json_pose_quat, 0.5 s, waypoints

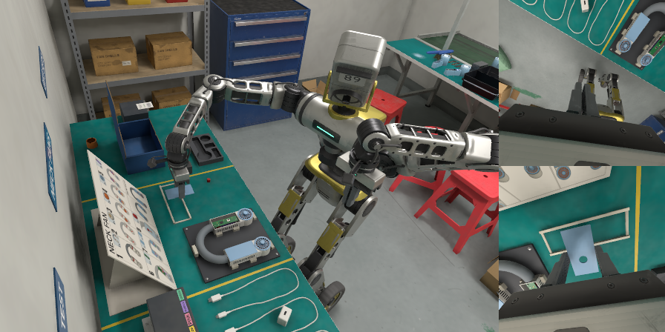R 535 -258 72, 1 0 -100, -28 -96 0, 48. L 328 259 332, 0 0 -100, 0 -100 0, 4. Base. Camera 980 554 983, -53 -55 -65, -76 64 8
{"right": {"position": [0.535, -0.258, 0.072], "rotation": [0.002, 0.990, -0.141, 0.003], "gripper": 0.048}, "left": {"position": [0.328, 0.259, 0.332], "rotation": [0.001, 1.000, 0.000, 0.000], "gripper": 0.004}, "base": [0.000, 0.000, 0.000]}

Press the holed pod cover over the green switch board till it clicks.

{"right": {"position": [0.489, -0.123, 0.077], "rotation": [-0.001, 0.991, -0.133, 0.000], "gripper": 0.045}, "left": {"gripper": 0.007}}
